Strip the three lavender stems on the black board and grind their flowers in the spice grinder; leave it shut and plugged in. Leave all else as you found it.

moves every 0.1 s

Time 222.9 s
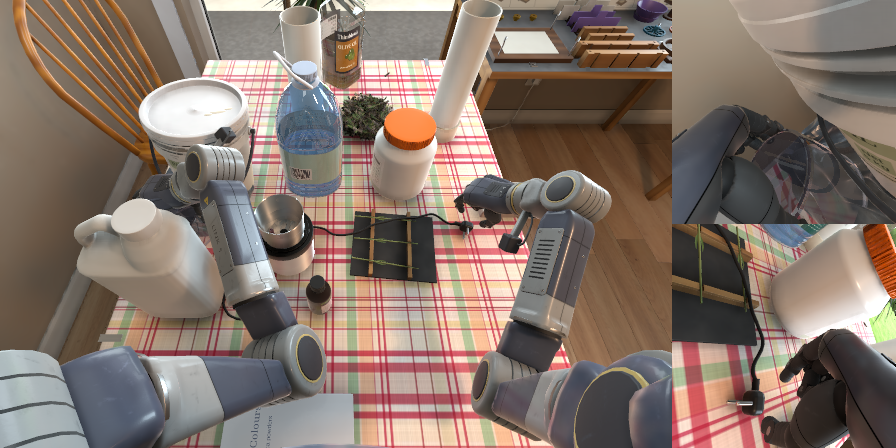C557 R576647350517597518428500569024t515520624i515574625m506543574r490540566l479540559e563629261 L419635344481598505596519481096t514512623i521395624m504397626r488399622l472401605e483618268 E500557

L500498499
L500496499
L500494499
L501491499
L501489498
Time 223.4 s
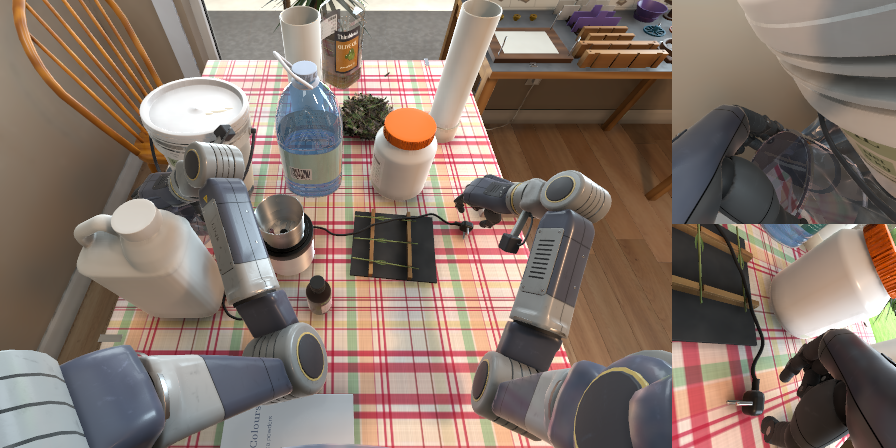C557 R576647350517597518428500569024t515520624i515574625m506543574r490540566l479540559e563629261 L419634344482598505596519480096t514511623i521395624m504397626r487399622l472401605e484618268 E500557

L501488498e506494505
L501488498
L501490499
L500493499
L500495499
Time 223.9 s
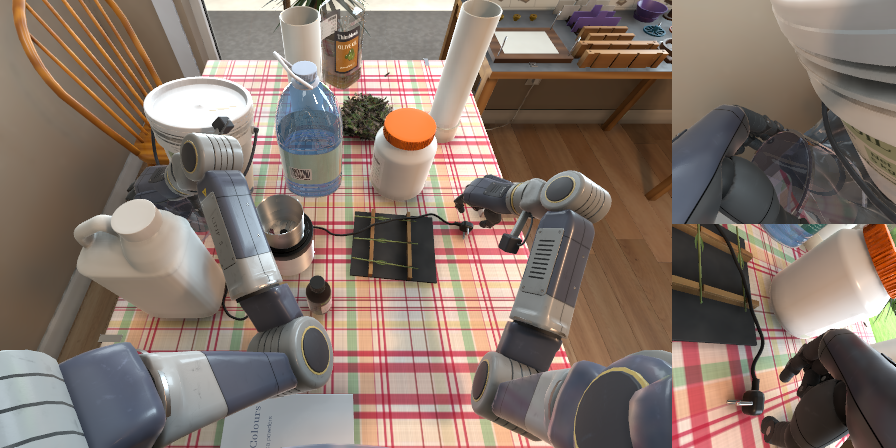C557 R576647350517597518428500569024t515520624i515574625m506543574r490540566l479540559e563629261 L419630344481598505596519480096t515511623i521395624m504397626r487399622l472401605e485616270 E500557

hold
hold
hold
hold
hold
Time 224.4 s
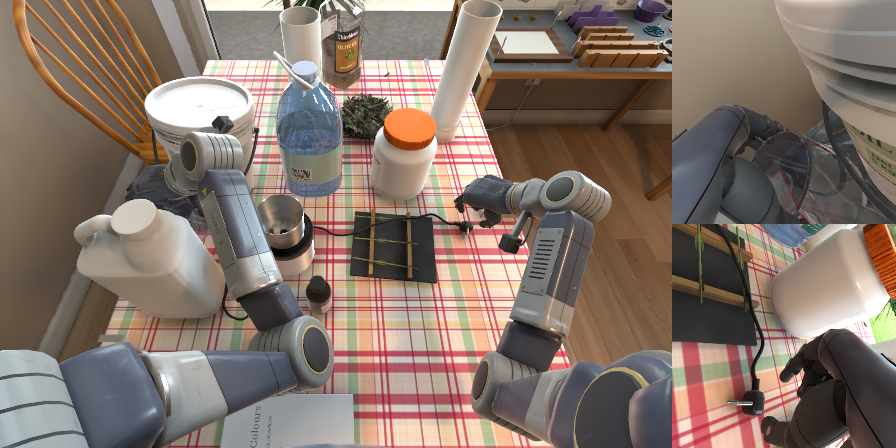C557 R576647350517597518428500569024t515520624i515574625m506543574r490540566l479540559e563629261 L419629344481598505596519480096t515511623i521395624m504397626r487399622l472401605e485616270 E500557

hold
hold
hold
hold
Lt499458502i498519504r502508501
hold
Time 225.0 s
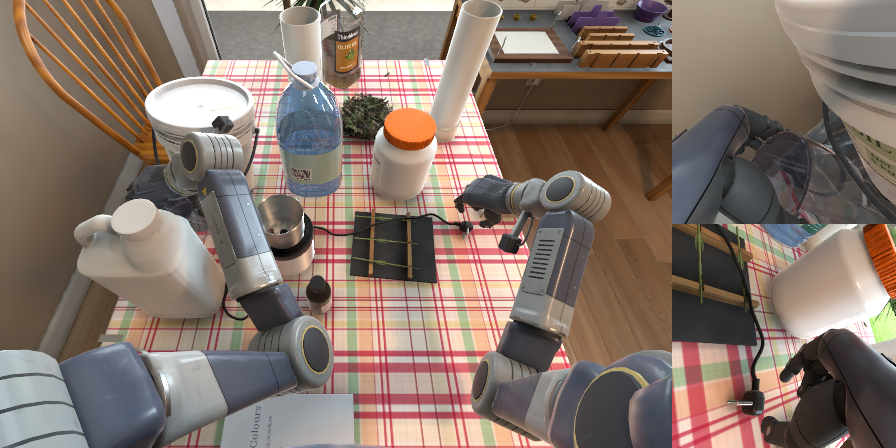C557 R576647350517597518428500569024t515520624i515574625m506543574r490540566l479540559e563629261 L419629344481598505596519480096t514511623i521395624m503397626r487399622l472401605e485616270 E500557

hold
hold
hold
hold
hold
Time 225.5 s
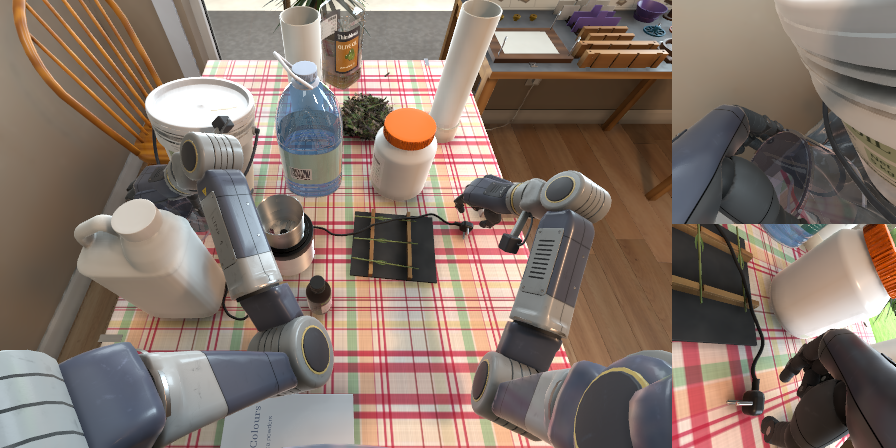C557 R576647350517597518428500569024t515520624i515574625m506543574r490540566l479540559e563629261 L419629344481598505596519480096t514511623i521395624m503397626r487399622l472401605e485616270 E500557

hold
hold
hold
hold
hold
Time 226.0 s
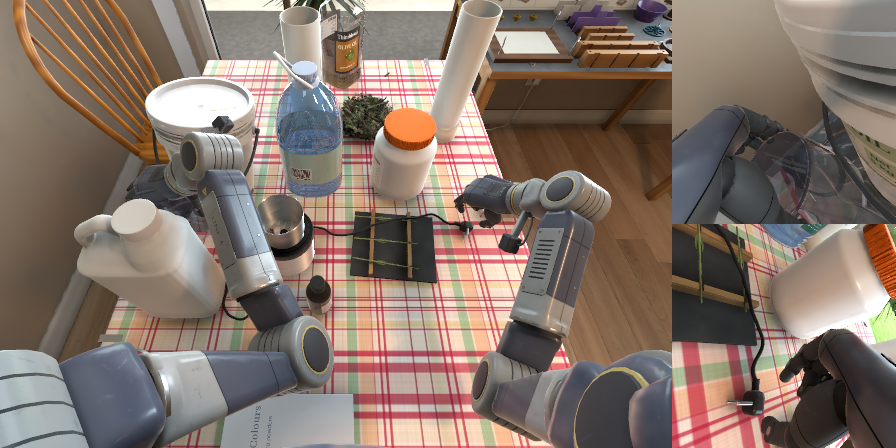C557 R576647350517597518428500569024t515520624i515574625m506543574r490540566l479540559e563629261 L420629344481598505596519480096t514511623i521395624m503397626r487399622l472401605e485616270 E500557

hold
hold
hold
hold
hold
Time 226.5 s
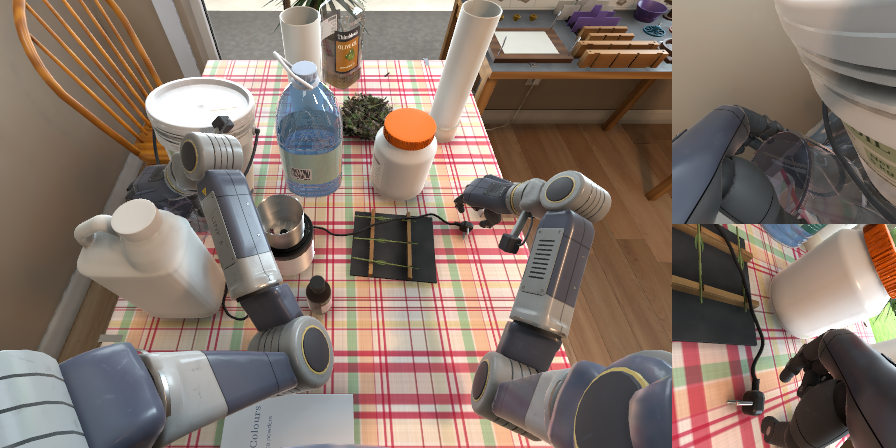C557 R576647350517597518428500569024t515520624i515574625m506543574r490540566l479540559e563629261 L420629344481598505596519480096t514511623i521395624m503397626r487399622l472401605e485616270 E500557

hold
hold
hold
Lt500459502i499518504m502514500
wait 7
Lt501459502i498517504r501509502
hold
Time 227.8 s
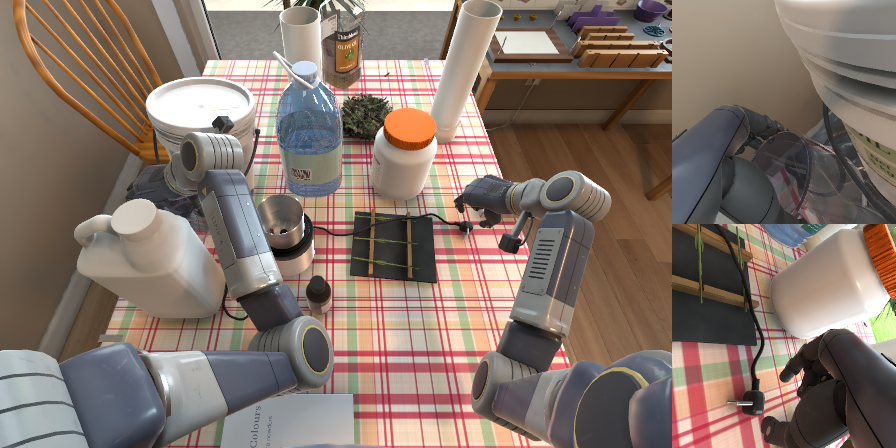C557 R576647350517597518428500569024t515520624i515574625m506543574r490540566l479540559e563629261 L419629344481598505596519480096t514511623i521395624m504397626r488399622l472401605e485616270 E500557

hold
Lr501507501
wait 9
Lt502459502m500514500
hold
hold
hold
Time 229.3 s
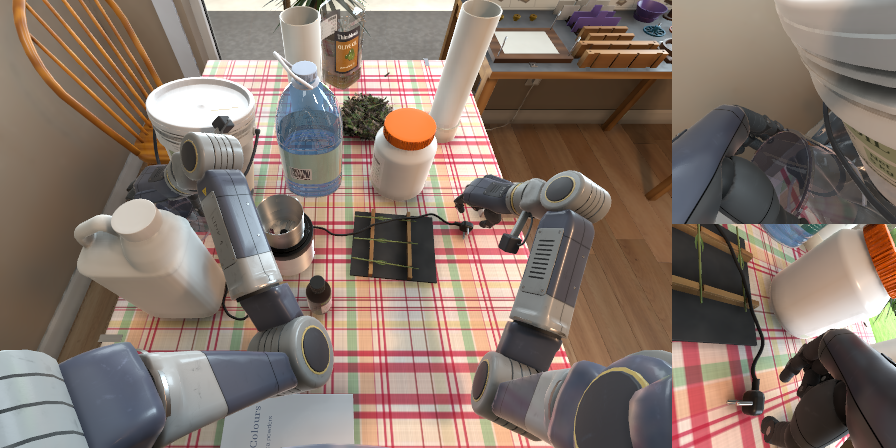C557 R576647350517597518428500569024t515520624i515574625m506543574r490540566l479540559e563629261 L420629344481598505596519480096t515511623i521395624m503397626r487399622l472401605e485616270 E500557

hold
hold
hold
hold
hold
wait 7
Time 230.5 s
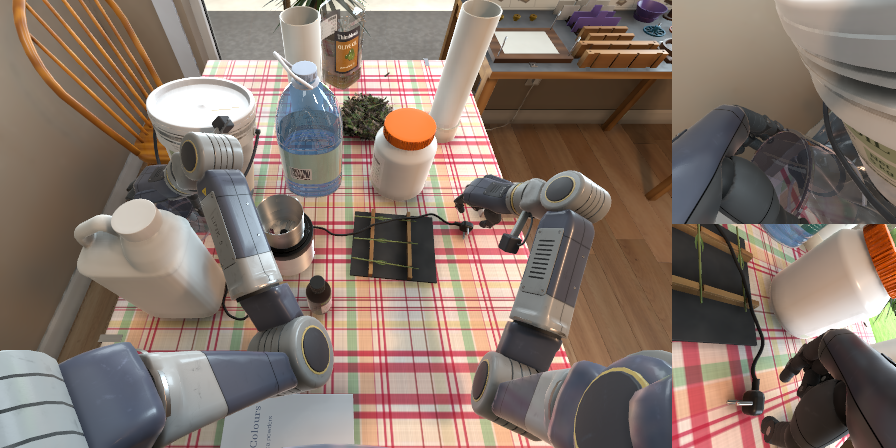C557 R576647350517597518428500569024t515520624i515574625m506543574r490540566l479540559e563629261 L420629344481598505596519480096t515511623i521395624m503397626r487399622l472401605e485616270 E500557

hold
Lt500459502
hold
Rt501500501i500501500
Rt518503501i500508500m500498506r500500502
Rt541527492i502537494m498514535r499501521l500498507
Rt550549476i506556482m497560551r496531550l496508531
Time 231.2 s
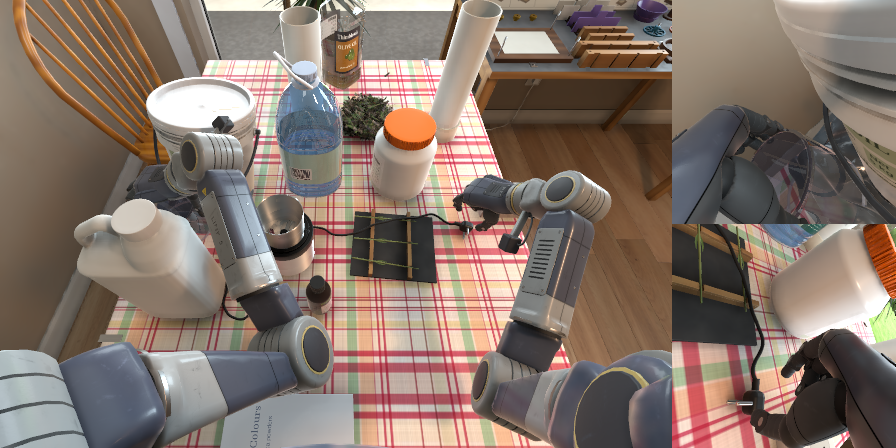C557 R576647350517597518428500569025t536526624i515588625m506543587r490539572l479539561e563629261 L420629344481598505596519480096t514511623i521395624m503397626r487399622l472401605e485616270 E500557

Rt532563461i508550477m498603522r493584542l486544544
Rt500559458i509529480m500588493r493600506l480579519
Rt486538472i506514487r497565485l484571493
Rt488518486m501512491l491534485
Rt494503500i502498502m501491507r501499500l497508494
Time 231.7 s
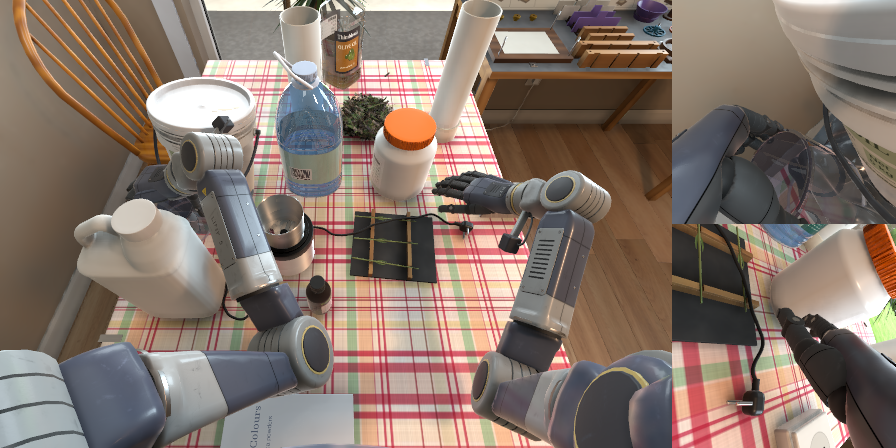C557 R576647350517597518428500569028t559602575i526642598m504648607r483639604l458618590e563629261 L420629344481598505596519480096t514511623i521395624m503397626r487399622l472401605e485616270 E500557

Rt495492511i502488512m500445520r502470515l500490507
Rt489484517i502475520m501402493r505418505l510452514 Li498516504m502515501r502508501
Rt481480515i502478516m501412451r506406463l519423488
Rt481485508i501486508m500454440r505439440l518437459
Ri500490505r502482456l514472457
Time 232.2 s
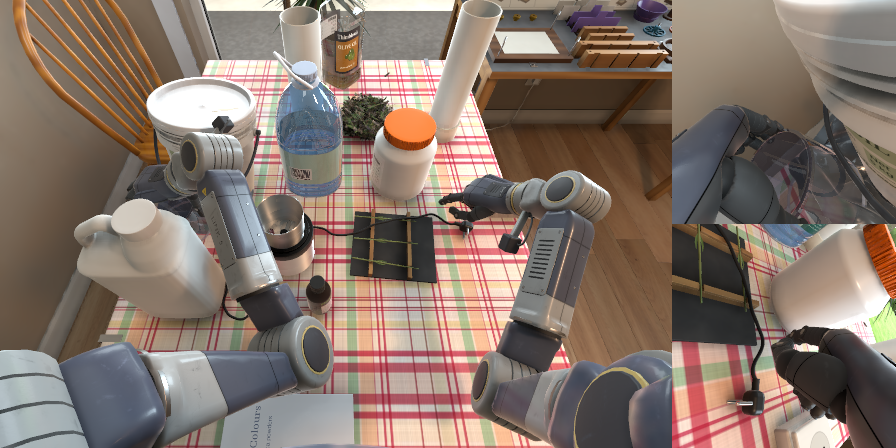C557 R576647350517597518428500569000t538583594i529616619m505540576r490537577l475540581e563629261 L419629344481598505596519480096t514511623i521395624m504397626r488398622l472401605e485616270 E500557

Rt495496501l503497475
Rt499497501i500496502m500500496r500501495
Rm500500498r500501496l500500496
R500499499t500499500l500500498
R500494499 L500499499
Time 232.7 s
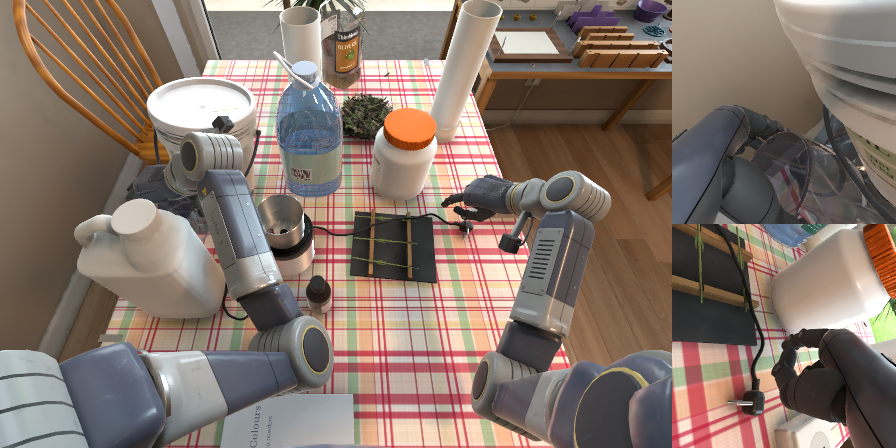C557 R576647350517597518428500569000t534578595i529610622m505540564r490537559l478537555e563629261 L420629344481598505596519480096t514511623i521395624m504397626r488398622l472401605e485616270 E500557

R499488499t499500500 L500501499
R495479500501501500500 L500504499
R488471501502501499500 L499506499t502460503m501515500
R478465501503502498500 L499508499
R470463502505503498500e502499506 L499509499
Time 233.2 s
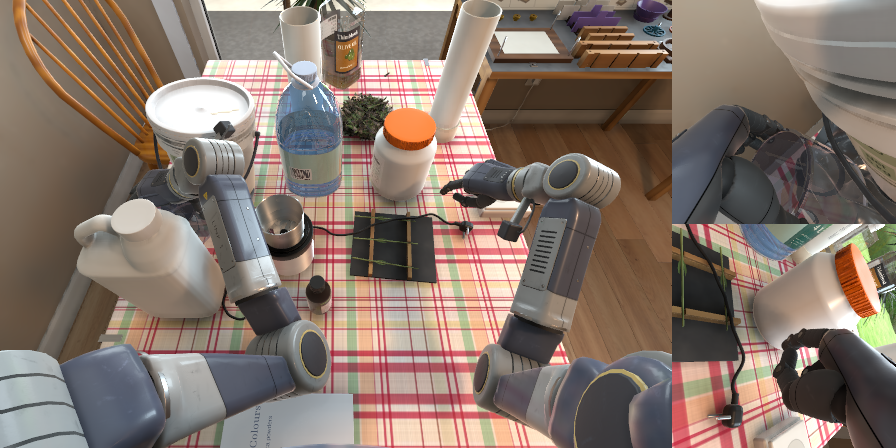C557 R572637351518596520429499570000t533578594i529610622m505540564r490537559l478537555e564628264 L419632344481598505596519480096t514511623i521395624m504397626r488398622l472401605e484617269 E500557

R464464502506504498500 L499509499
R460465503507504497500 L500509499
R458466504507504497500 L499509498
R458466504507504497500 L499508498
R458468504506501498500 L500505499
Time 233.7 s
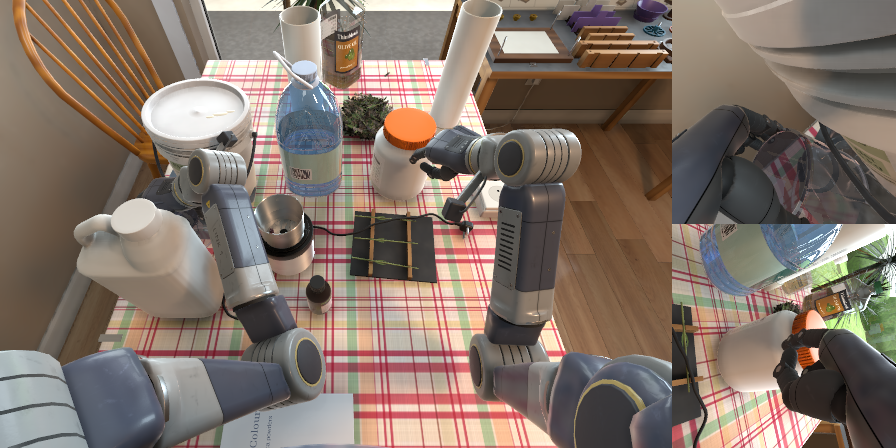C557 R551617353525592530434493575000t533578594i529610622m505540564r490537559l478537555e563626270 L419637344481598505596519480096t516511623i520395624m504397626r488399622l472401605e483619267 E500557

R457469505504498498500 L500503499
R456472506502493498500 Lt498459503i499515504r501508501
R455475507501488499500
R454477508500484500500
R454477509499482500500
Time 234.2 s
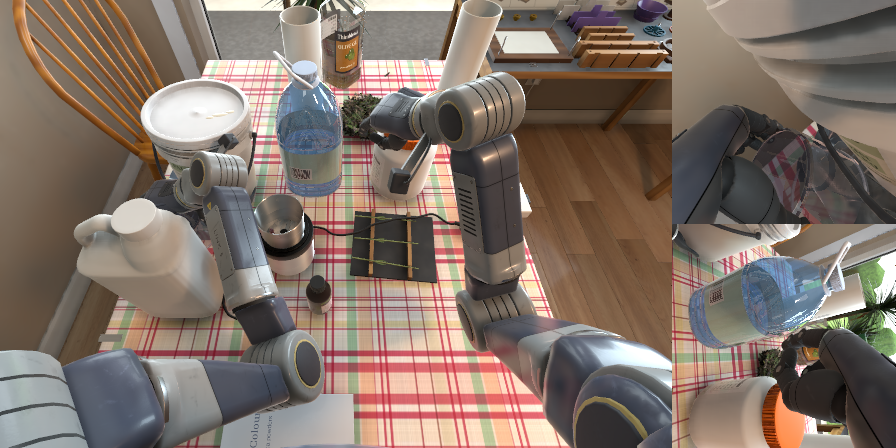C557 R524600358522590538423492563000t533578594i529610622m505540564r490537559l478537555e559617288 L419639344481598505596519480096t516511623i521395624m504397626r487399622l472401605e482619266 E500557

R454478509498482499500
R454478509498482499500
R454478509498481500500 Lt497460502
R454478510498482500500
R454477510499482500500
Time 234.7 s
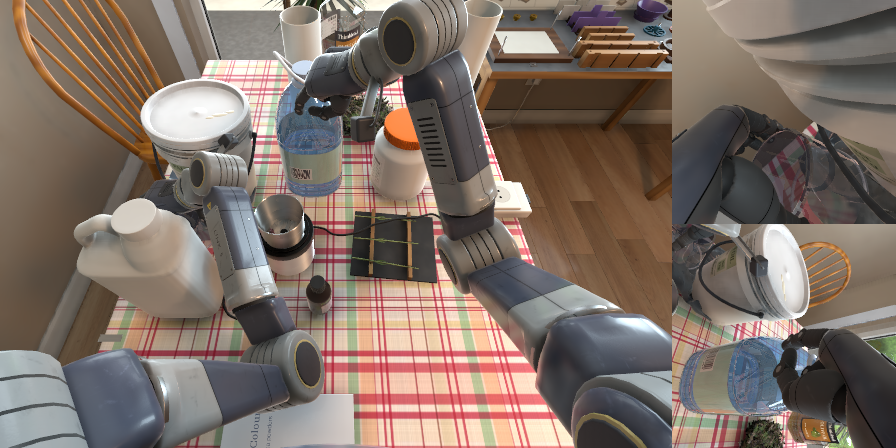C557 R500589363511591540407496536000t533578594i529610622m505540564r490537559l478537555e550602304 L419639344482598505596519480096t515511623i521395624m504397626r487399622l472401605e482619266 E500557

R454477510499482500500
R455478510499482500500
R455480510499482500500
R457488511499483500500
R460498513500485499500
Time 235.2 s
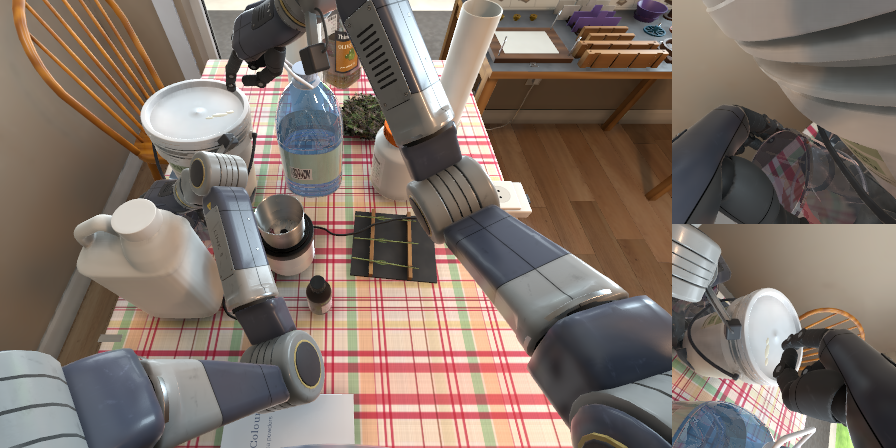C558 R471578369498592538400498500000t533578594i529610622m505540564r490537559l478537555e536582313 L419639344482598505596519480096t515511623i521395624m504396626r487398622l472401605e483619266 E500557

R464512517502487497500
R467524519504489496500
R473530518504491496500
R478529515504493496500
R485521511504495498500
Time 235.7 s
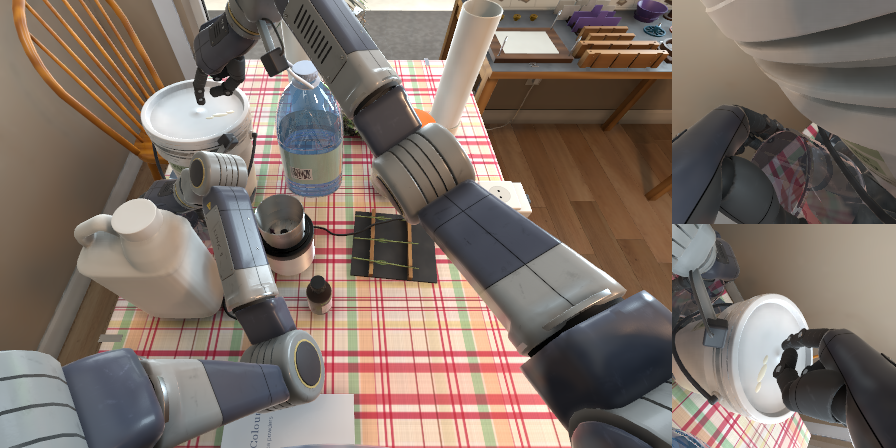C558 R454590379498591541402507480000t533578594i529610622m505540564r490537559l478537555e525570312 L419639344482598505596519480096t514511623i521395624m504396626r487398622l472401605e483619266 E500557

R492513507503497499500
R497507503
hold
hold
Li499515504m500516501r502510502
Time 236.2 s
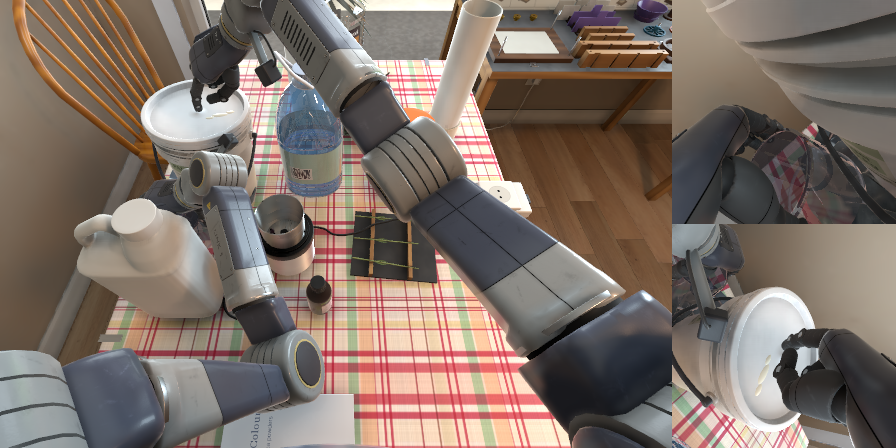C558 R451593381498590544403508478000t533578594i529610622m505540564r490537559l478537555e522569311 L419639344482598505596519480096t514511623i521395624m504396626r487398622l472401605e483619266 E500557

hold
R502499499
R503500498
Lr502509502
hold
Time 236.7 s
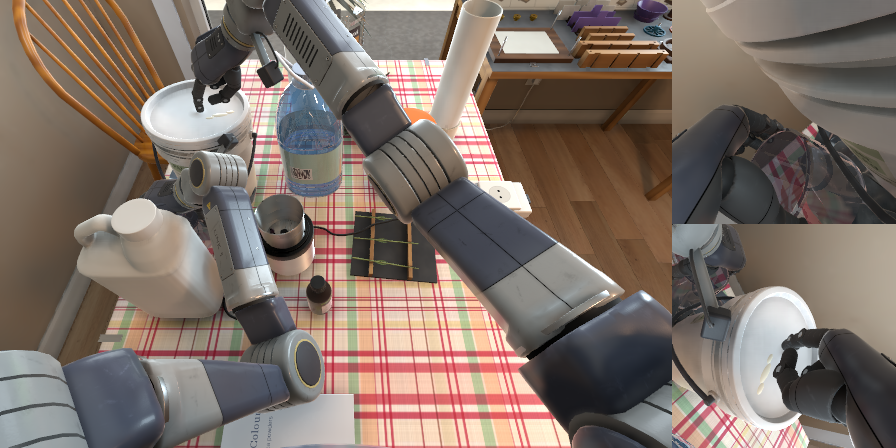C558 R452593381498590544403508478000t533578594i529610622m505540564r490537559l478537555e523569311 L419639344482598505596519480096t514511623i521395624m504396626r487398623l472401605e483619266 E500557

hold
R499501499
R496504499 Lt500461502r502508501
R492508499
R490512500
R492511499
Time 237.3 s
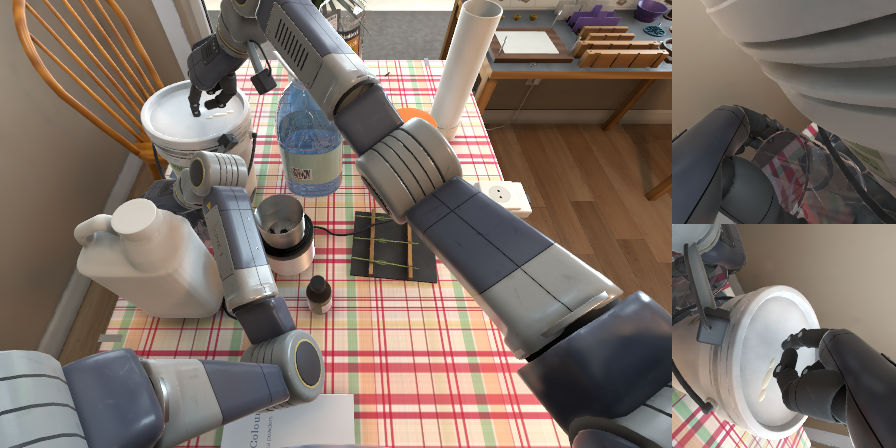C558 R448597381498590543403508478000t533578594i529610622m505540564r490537559l478537555e520568310 L419639344482598505596519480096t514510623i521395624m504396626r488398623l472401605e483619266 E500557

R496510499
R499509499
R500507498
R501507498
R501506499
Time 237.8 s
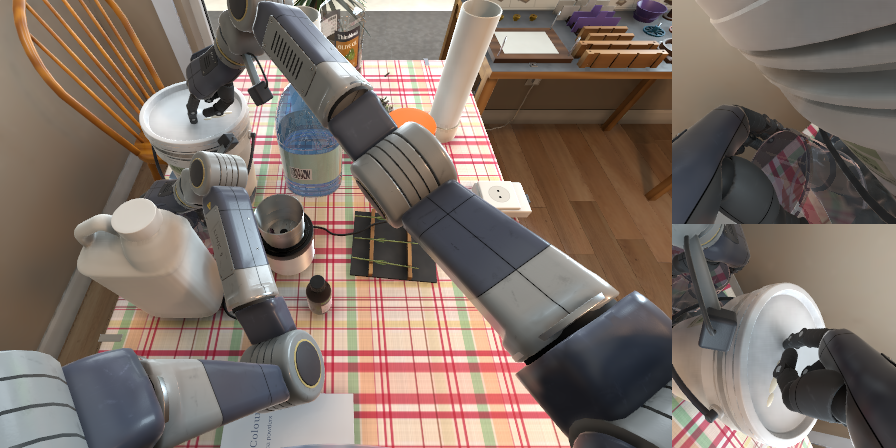C557 R446601382496590544403507478000t533578594i528612621m505540564r490537559l478537555e519569310 L419639344482598505596519480096t515510623i521394624m504396626r488398623l472401605e482619266 E500557

hold
R502505499500500498500
hold
R502504499i501496501
Ri502496501
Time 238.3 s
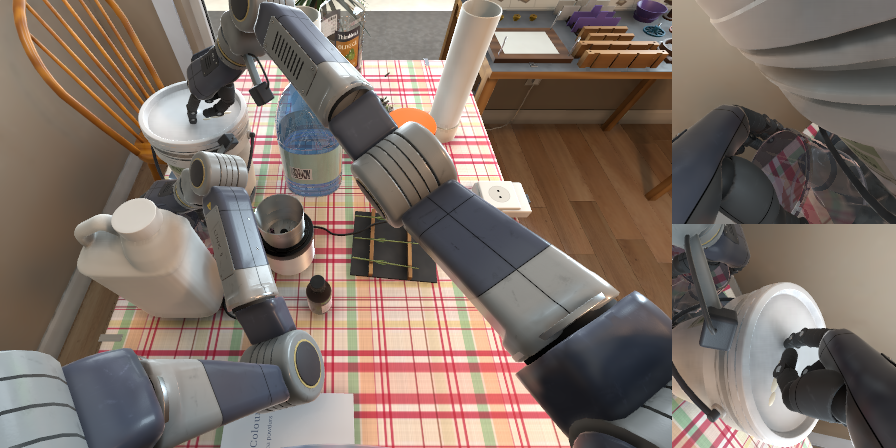C557 R446601382496590543403506477000t533578594i528613620m505540564r490537559l478537555e519569310 L419639344482598505596519480096t515510623i521394624m504396626r488398623l472401605e482619266 E500557

Ri502495502
Ri502494502
hold
Ri502493502
hold
hold
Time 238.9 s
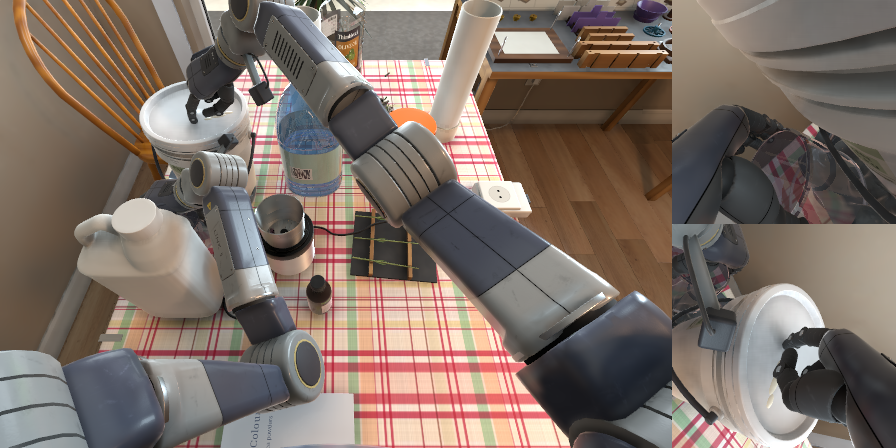C557 R446601382496590543403506477000t533578594i529611621m505540564r490537559l478537555e519569310 L419639344482598505596519480096t514510623i521394624m504396626r488398623l472401605e483619266 E500557

Ri502494502 L500496500500501500500
L500493500500502500500
L501491500500503500500
Ri502494502 L501488500500503500500
L501489500500503500500
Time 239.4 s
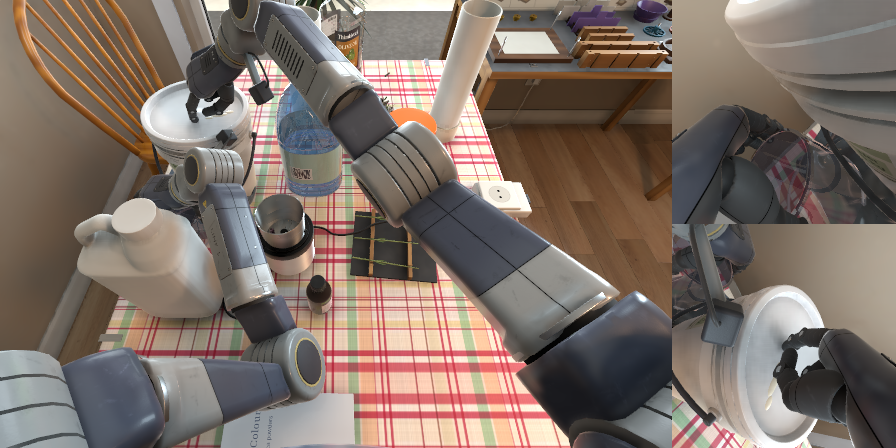C557 R446601382495590543403506478000t533578594i528609621m505540564r490537559l478537555e519569310 L419635344482598506595519476096t514510623i521395624m503396626r488398623l472401605e483619267 E500557

Ri502495502 L501491500500503500500
L502493500
Ri503497501
Ri504498501
hold
Ri505499500
hold
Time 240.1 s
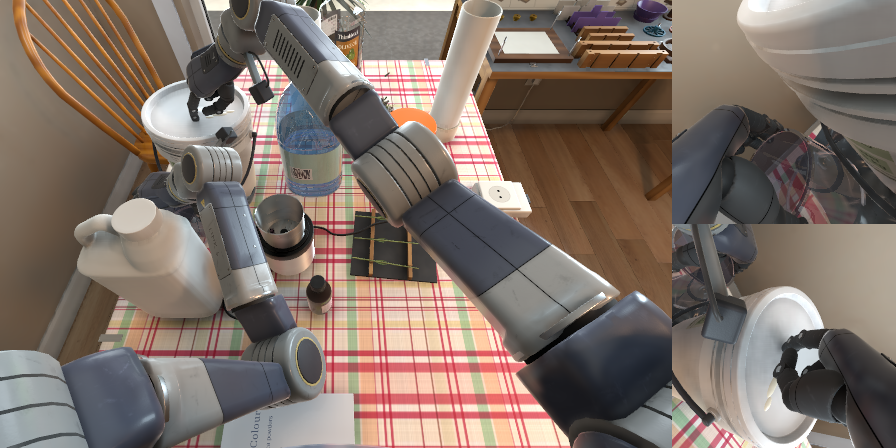C557 R446600382495590543403505478000t533578594i527608622m505540564r490537559l478537555e519569310 L419634344482598506595519475096t514510623i521395624m503396626r487398623l472401605e483619267 E500557

Ri505499500
Ri505499500 L501497500
Ri505499500 L501495500
Ri505499500 L501493500500502500500m502517500r501509502
L501490500500504500500
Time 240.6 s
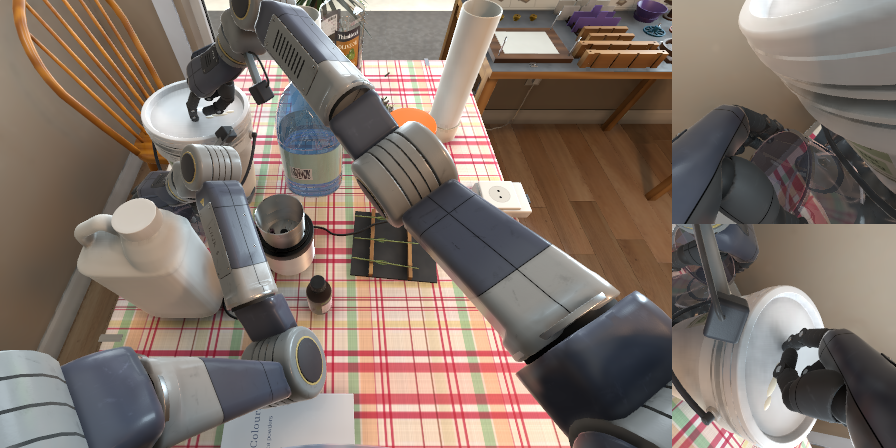C557 R446600382495590543403506478000t533578594i528609622m505540564r490537559l478537555e519569310 L419633344482598506595519474096t514510623i521395624m503396626r487398623l472401605e483619267 E500557

Ri505500500 L502488500501504500500
Ri506500500 L502488500501503499500
L502488501500503499500e505496504
Le504496503
L502494500501502500500
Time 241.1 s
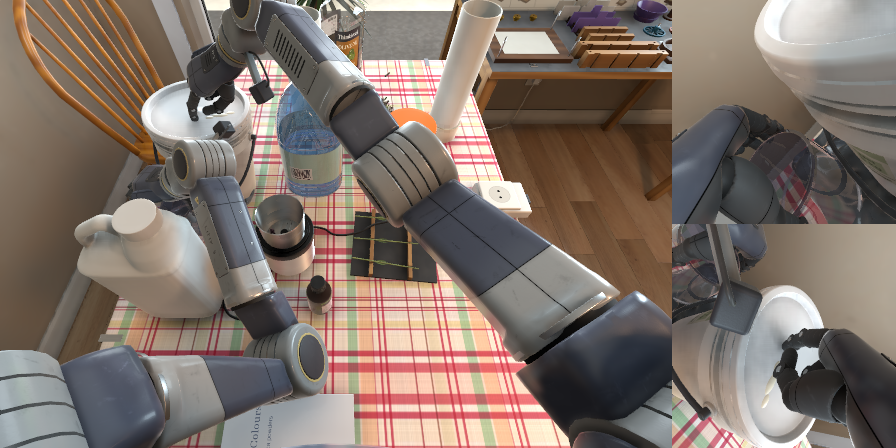C557 R446600382495590543403505478000t533578594i528610622m505540564r490537559l478537555e520569310 L419630344482598506593519470096t514510623i521395624m503396626r487398623l472401605e484618268 E500557

hold
hold
hold
hold
hold
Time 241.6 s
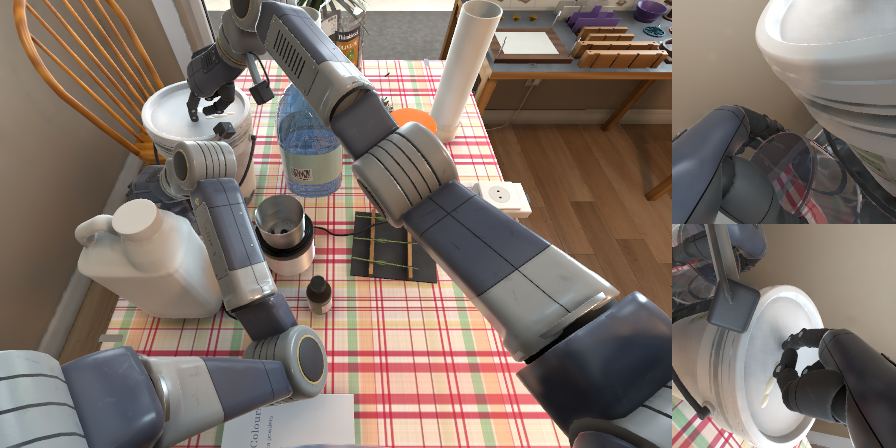C557 R446601382495590543403505478000t533578594i528610622m505540564r490537559l478537555e520569310 L419630344482598507593519469096t514510623i521395624m503396626r487398623l472401605e484618268 E500557

Ri506500500
hold
Ri506499500
Ri506500500
hold
Ri505500499
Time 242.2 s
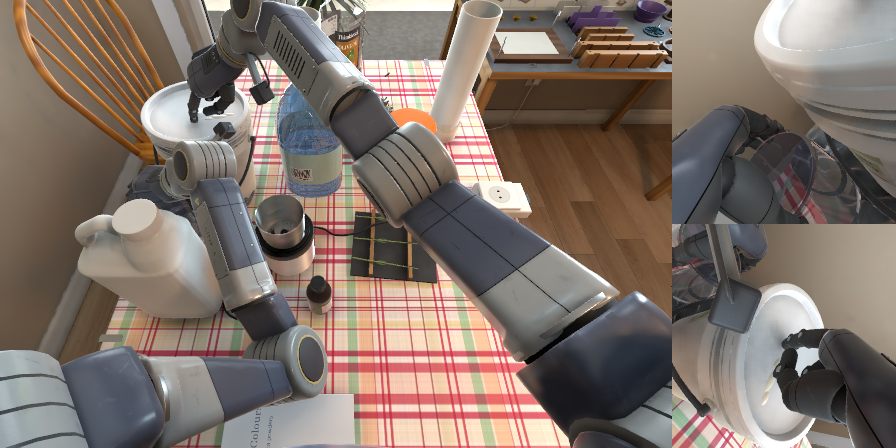C557 R446601382495590543403505478000t533578594i530611621m505540564r490537559l478537555e520569310 L419630344482598507593519470096t514510623i521395624m503396626r487398623l472401605e484618268 E500557

Lt498463502i498514503m503518500r503508501
hold
Ri504497500
Ri504496501
hold
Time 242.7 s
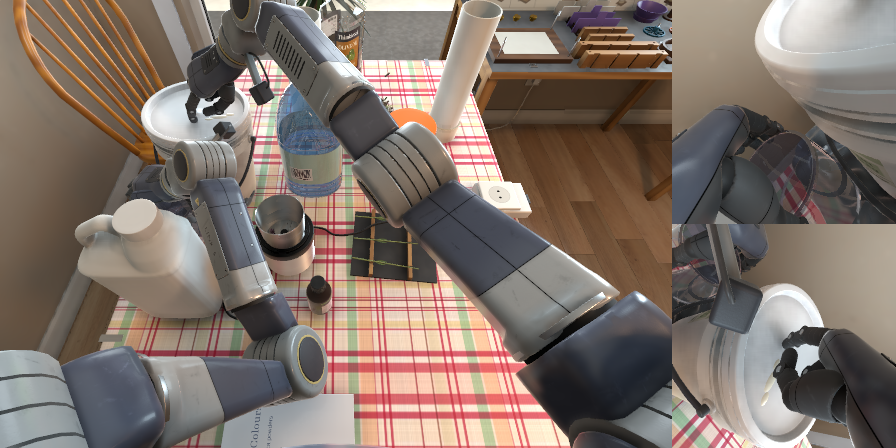C557 R446601382495590543403505478000t533578594i530611620m505540564r490537559l478537555e520569310 L419629344482598507593520470096t514510623i520395624m503396626r487398623l472401605e484618268 E500557

hold
Ri504496501
hold
Ri503496502
Ri503496502
hold
Ri503497501
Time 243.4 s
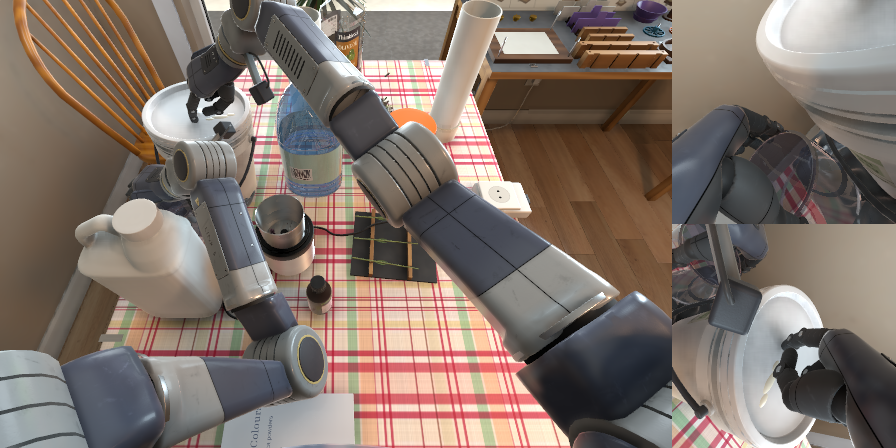C557 R446601382495590543403505478000t533578594i529609621m505540564r490537559l478537555e519569310 L419629344482598507593520470096t514510623i520395624m503396626r487398623l472401605e484618268 E500557

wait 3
Lt497462502i498513503m503518500
hold
Ri503498501
hold
hold
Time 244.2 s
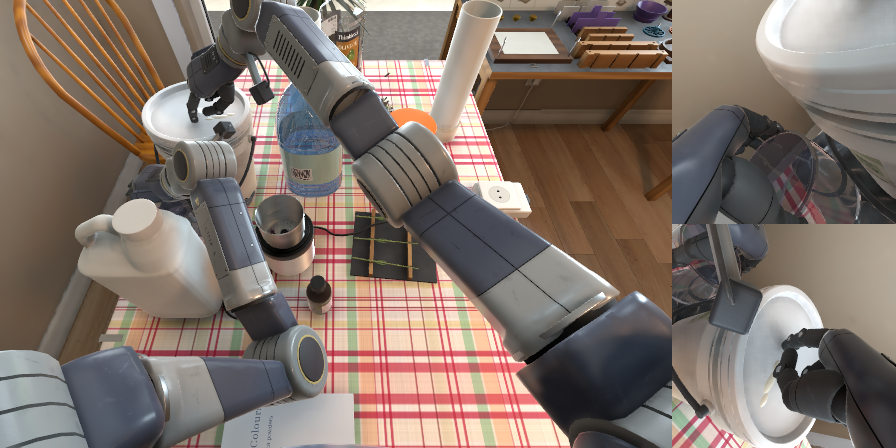C557 R446601382495590543403505478000t533578594i529610622m505540564r490537559l478537555e520569310 L419629344482598507593520470096t514510623i520395624m503396626r487398623l472401605e484618268 E500557

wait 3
Ri504498500
hold
Ri504497500
hold
hold
Ri503496502
Ri503496502
hold
Ri503497501
L502496500
L502495500
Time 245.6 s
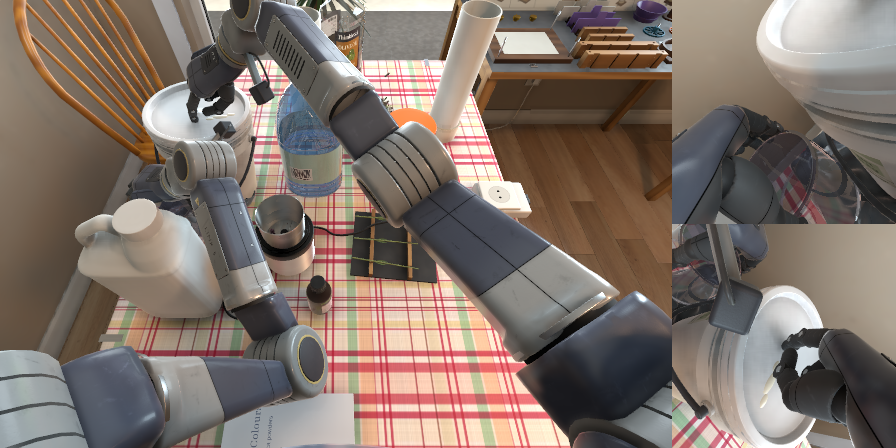C557 R446601382495590543403505478000t533578594i529609622m505540564r490537559l478537555e519569310 L420629345482598507593519469096t514510623i520395624m503396626r487398623l472401605e484618268 E500557

L502493499500502499500
Ri504498501 L502490499500504499500
L502489500m504518500r501509502
L501490499500503499500
Ri504498500 L501492499
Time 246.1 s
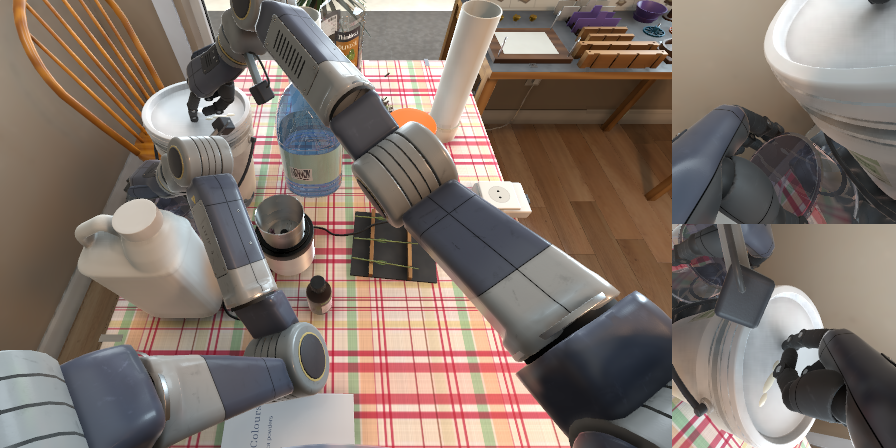C557 R446600382495590543403505478000t533578594i529610622m505540564r490537559l478537555e520569310 L420626345483598508592519466096t514509623i520397625m504397626r487399623l472401605e484617269 E500557

Ri504499500 L501493499500502500500
Li499511503r502507501
Ri504498500
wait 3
Ri505497501
hold
hold
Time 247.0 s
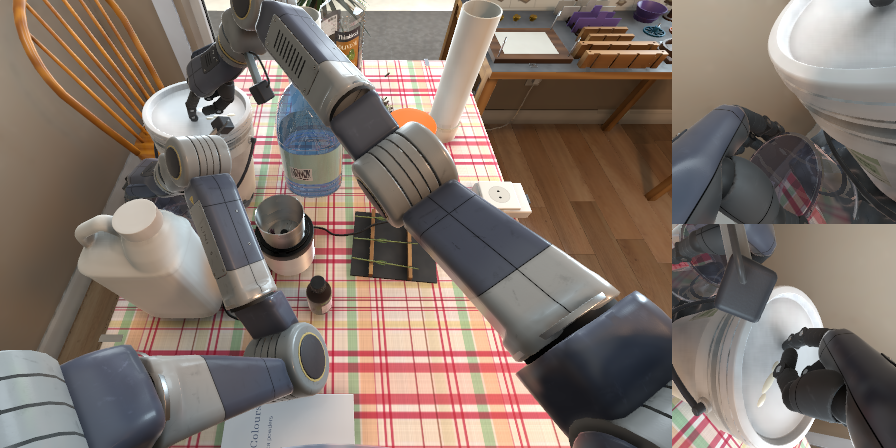C557 R446600382495590543403505478000t533578594i528609621m505540564r490537559l478537555e520569310 L420626344482598508592519465096t514509623i521398625m504397626r487399623l472401605e484618268 E500557

hold
hold
Lm501518501
Ri505498501
hold
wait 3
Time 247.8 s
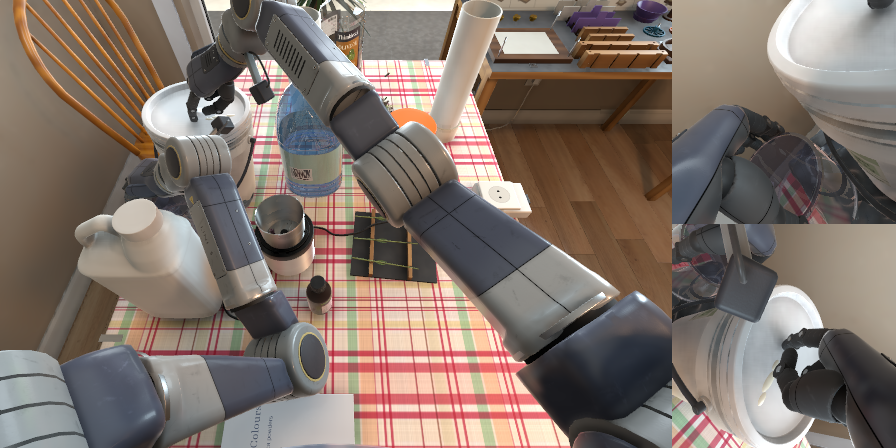C557 R446600382495590543403505478000t533578594i529610621m505540564r490537559l478537555e520569310 L420625345482598508592519465096t514509624i520398625m504396627r487399623l472401605e484617268 E500557

hold
hold
Ri504497501
hold
hold
hold
hold
hold
hold
Ri503496501
hold
hold
Ri503496501
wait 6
Ri504496502
hold
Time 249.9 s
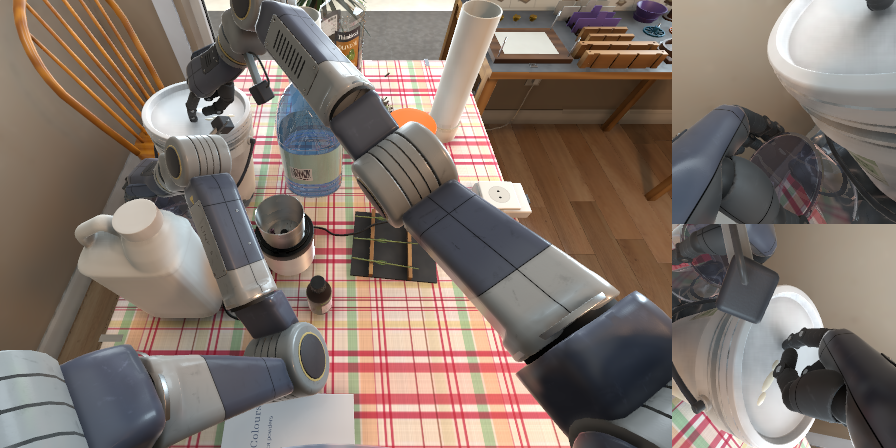C557 R446600382495590543403505478000t533578594i529610621m505540564r490537559l478537555e520569310 L420625345482598508592519465096t515509624i520397625m504396627r487399623l472401605e484617269 E500557

hold
Ri504496501
Ri504497501
hold
Ri504496501
Ri504497501 Lt495463502i500511503m502519500
Ri504496501
hold
Ri503494501
Ri504495501
Ri504495501
hold
hold
Ri503495502
Ri503494502
hold
Ri504495502
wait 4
